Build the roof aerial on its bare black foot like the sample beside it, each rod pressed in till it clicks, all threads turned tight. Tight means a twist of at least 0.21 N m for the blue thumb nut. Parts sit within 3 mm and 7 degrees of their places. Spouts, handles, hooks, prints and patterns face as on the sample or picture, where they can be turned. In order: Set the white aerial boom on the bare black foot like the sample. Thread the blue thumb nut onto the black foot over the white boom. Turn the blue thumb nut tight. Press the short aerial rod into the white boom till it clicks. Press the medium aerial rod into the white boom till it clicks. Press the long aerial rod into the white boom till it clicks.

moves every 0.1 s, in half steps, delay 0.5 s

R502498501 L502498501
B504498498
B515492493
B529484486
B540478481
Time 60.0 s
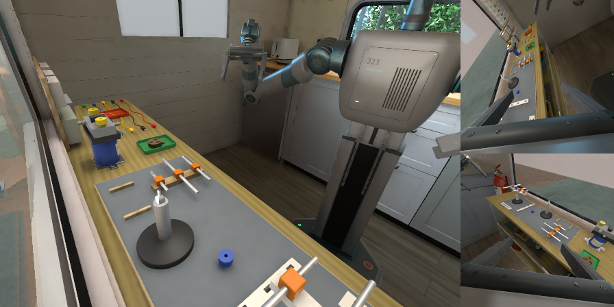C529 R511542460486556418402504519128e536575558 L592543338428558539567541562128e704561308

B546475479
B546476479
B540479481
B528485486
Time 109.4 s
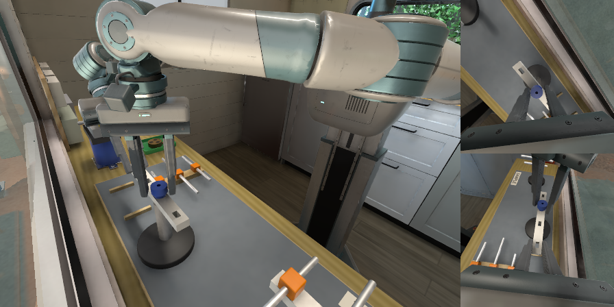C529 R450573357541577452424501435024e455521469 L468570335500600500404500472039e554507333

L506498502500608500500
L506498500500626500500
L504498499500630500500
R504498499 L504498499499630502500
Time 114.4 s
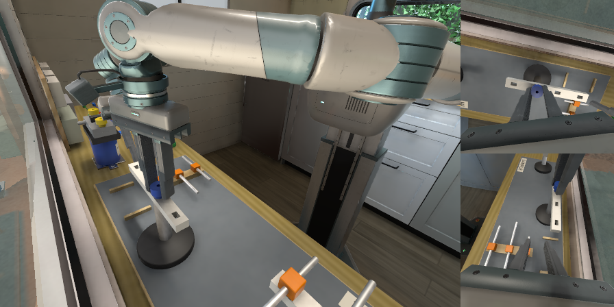C529 R448578376536581454423499436037e455522487 L469570335501600500414501550030e554507333

R504500501
hold
hold
hold
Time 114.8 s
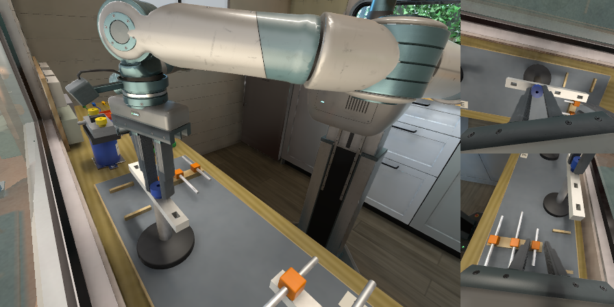C529 R451592383534583456423498436037e456526493 L469570335501600500414501550030e554507333

hold
hold
R502496501
hold
hold
R502498501
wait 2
R503500499
R505504497499500502500
R508512496
R508520494
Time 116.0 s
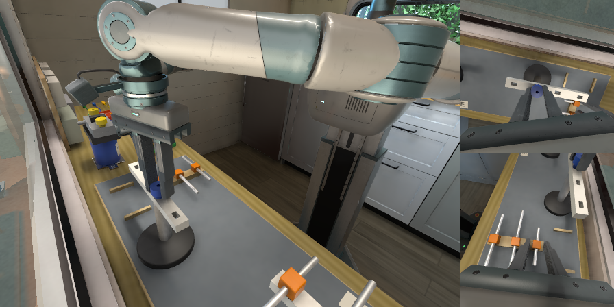C529 R451594383534583456423498436037e456526493 L469570335501600500414501550030e554507333

R509524492
R509522492
R509516492
R506510496
R505504497
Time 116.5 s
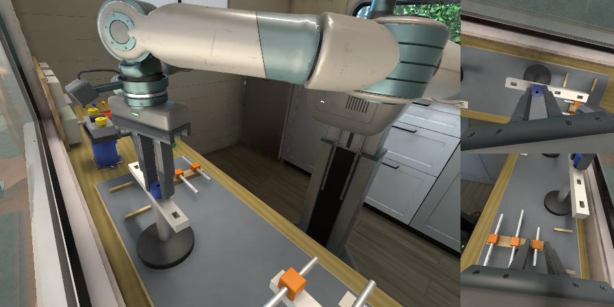C529 R452594383534583456423498436037e456527493 L469570335501600500414501550030e554507333

hold
hold
R502498501
R502498501498500499463
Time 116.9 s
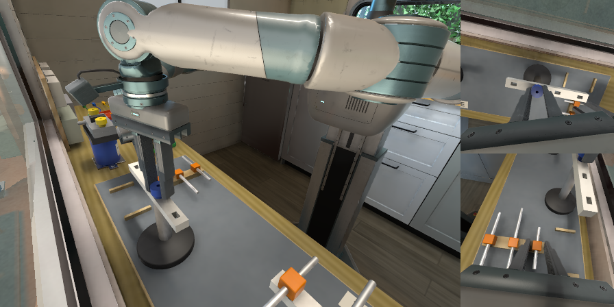C529 R453599382534583456423498436037e456529492 L469570335501600500414501550030e554507333

hold
hold
hold
hold
hold
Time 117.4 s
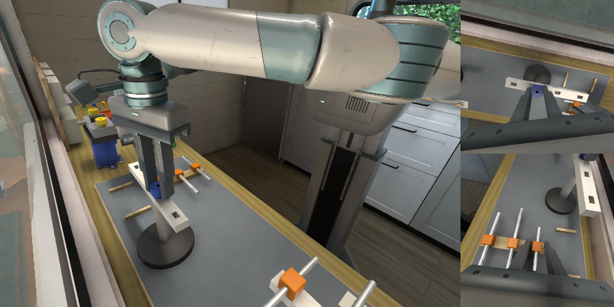C529 R453600381534583456423498436037e456529491 L469570335501600500414501550030e554507333

R503484499
R504466499
R506438496502510501500
R509418492502524501500
R511406487500536500500
R511404485500542500500e502448520 Le492506512
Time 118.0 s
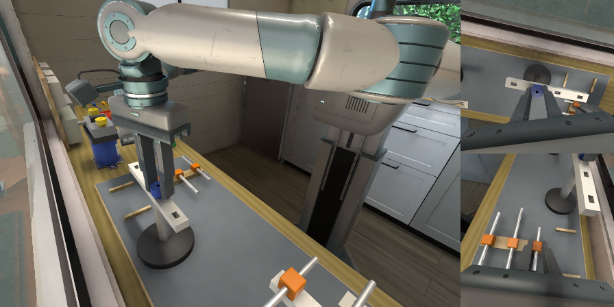C529 R453600381534583456423498436023e456530492 L469570335501600500414501550030e554507333

R511414480501544498500e502450513
R510426476501544498500e501454498
R509440471499544497500
R508450469498546499500
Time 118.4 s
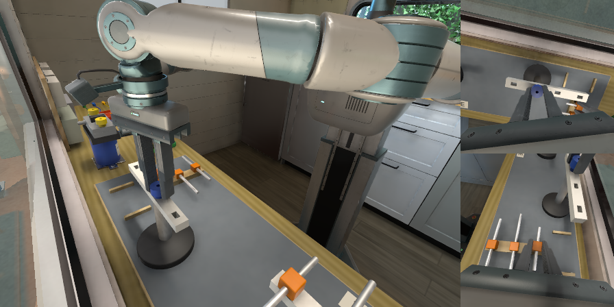C529 R453593381532583455421498439023e456525493 L469570335501600500414501550030e554507333

R507460466500546500500
R507468466500546500500
R505474466500546500500
R500478468500546500500
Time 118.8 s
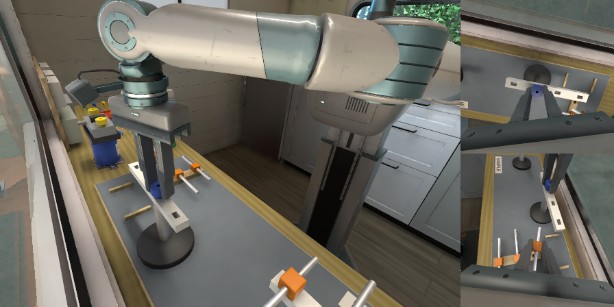C529 R455576377518583448406498465023e456516497 L469570335501600500414500550030e554507333

R497482472500546500500
R493486475500546500500
R493490475500546500500e500480449
R491492476500546500500e500480448
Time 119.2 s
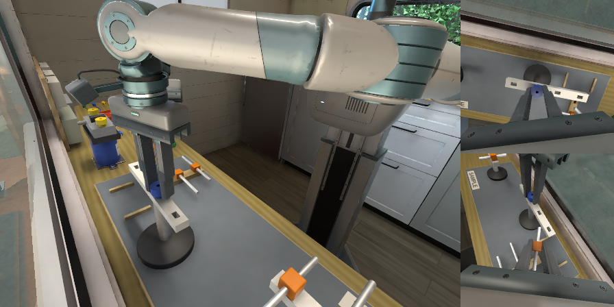C529 R456568371503583445400499493023e456510494 L469570335501600500414501550030e554507333

R488492477500546500500e501482444
R486496479500546500500e502486442
R485496481498546499500
R485498482500546500500
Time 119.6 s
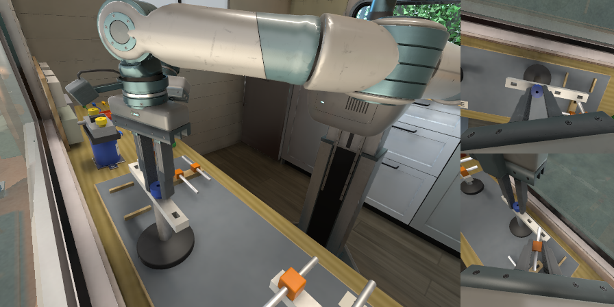C529 R455565366487583446402499522023e456506487 L469570335501600500414501550030e554507333

R487498483500544500500
R488500486499540502500
R491500489499530502500
R494500494499522502500
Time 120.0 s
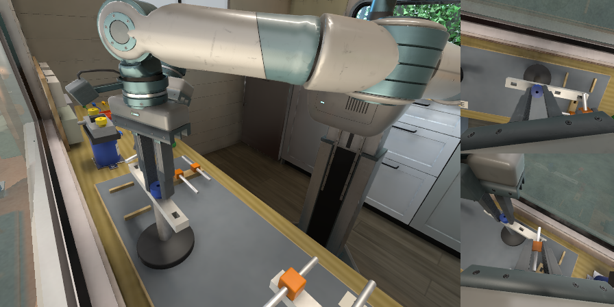C529 R452564362472583452413499549023e456503478 L469570335501600500414501550030e554507333

R497498497500512500500
hold
hold
hold
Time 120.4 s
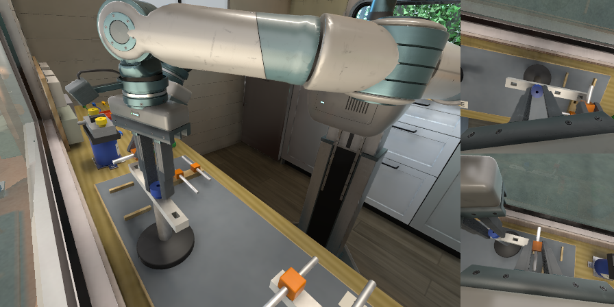C529 R449564359462583460427500569023e457501467 L469570335501600500414501550030e554507333

R503500497498498499500
R504502495
R504508495
R503510497
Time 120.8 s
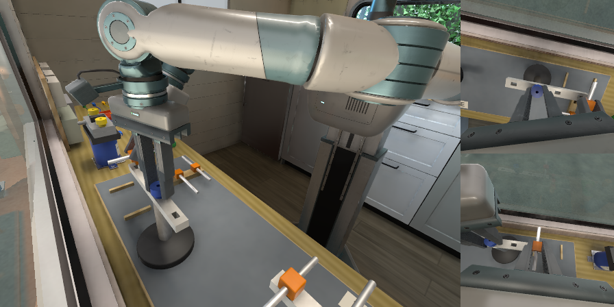C529 R448565358457583465437499578023e457501464 L469570335501600500414501550030e554507333

R504514499
R504516501
R504518501501500498500
R504522499
R504524499501500496500
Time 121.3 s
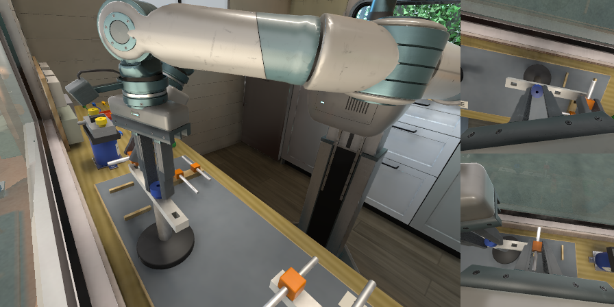C529 R448565357457583464436500577023e457502464 L469570335501600500414501550030e554507333

R504528501503500497500
R506538500504500495500e499516489
R506544500504498493500e499518489
R506548500e500518487
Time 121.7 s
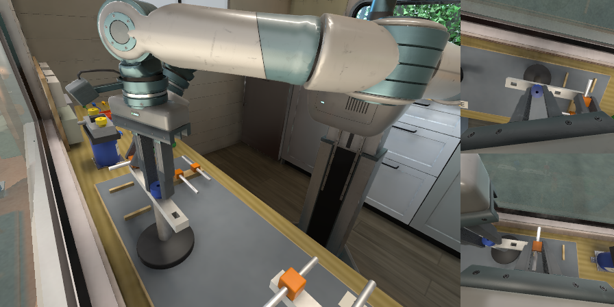C529 R448568357457583464436500577023e457504463 L469570335501600500414501550030e554507333

R506552500507500492500e500520487
R507552498e500520485
R507550498e499524483
R508536496505500497500
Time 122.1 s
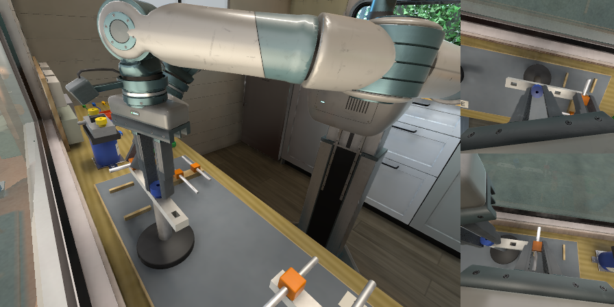C529 R447570357457583464436501577023e457505463 L469570336501600499414501550030e553507334

R507518498504500499500
R507506498504500501500
R505494497501498503500
R505490497499498502500
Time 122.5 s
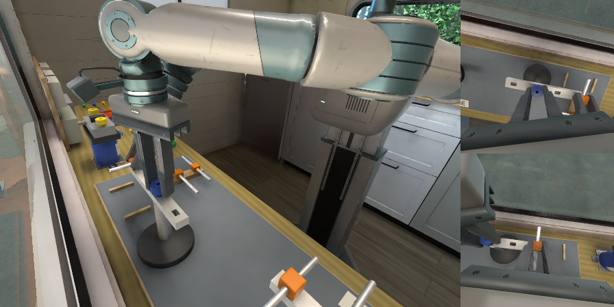C529 R447570358458584464436502577024e457504463 L469570336501600498413502550030e553508335

R505490497
R505490497
hold
hold
